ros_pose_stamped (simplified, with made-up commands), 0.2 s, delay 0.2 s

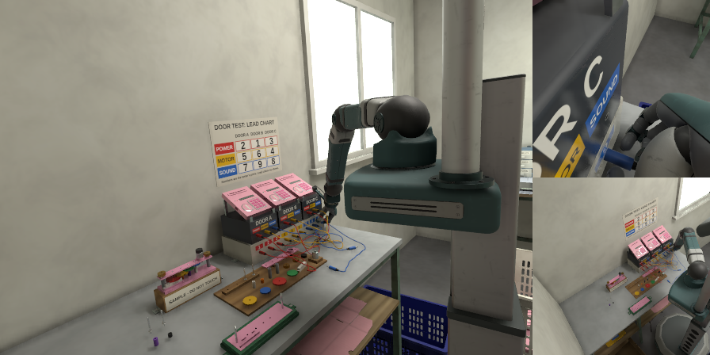R 517 -481 33, 54 22 -81, -18 -91 -36, 11, tips 16 28 107, 18 65 108, 6 43 68. Camera -75 733 527, 58 -79 -18, -81 -57 -10
pose: {position: {x: 0.5168, y: -0.4814, z: 0.0329}, orientation: {x: -0.942, y: 0.141, z: -0.264, w: 0.154}}
gripper: {position: 0.0113}
thumb: {thumb_x: 0.0162, thumb_y: 0.0281, thumb_z: 0.1068}
index: {index_x: 0.0176, index_y: 0.0654, index_z: 0.1079}
middle: {middle_x: 0.0061, middle_y: 0.0433, middle_z: 0.0677}

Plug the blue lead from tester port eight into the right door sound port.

pose: {position: {x: 0.5056, y: -0.4834, z: 0.0428}, orientation: {x: -0.940, y: 0.149, z: -0.265, w: 0.152}}
gripper: {position: 0.0106}
thumb: {thumb_x: 0.0171, thumb_y: 0.0283, thumb_z: 0.1062}
index: {index_x: 0.0173, index_y: 0.0651, index_z: 0.1078}
middle: {middle_x: 0.0061, middle_y: 0.0438, middle_z: 0.0731}
